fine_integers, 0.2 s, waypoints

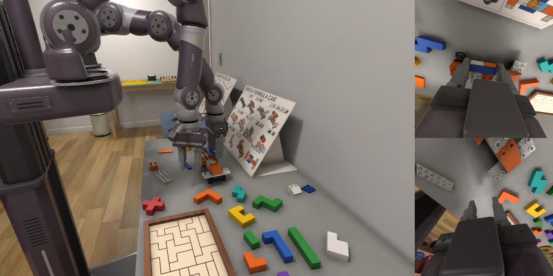R 312 -182 95, -1 0 -100, 78 -62 -1, 38. L 453 -81 73, 0 0 -100, -12 -99 0, 63. Base. Camera 91 -806 447, 38 85 -37, 91 -42 -3
31171,-18225,9545,-28182,-13662,136,3838,45275,-8091,7291,-31340,1890,33,6286,0,0,0

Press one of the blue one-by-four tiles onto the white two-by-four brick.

31191,-18227,9527,-28180,-13661,140,3838,44916,-7888,6209,-31325,1941,54,5280,-2,-19,-2
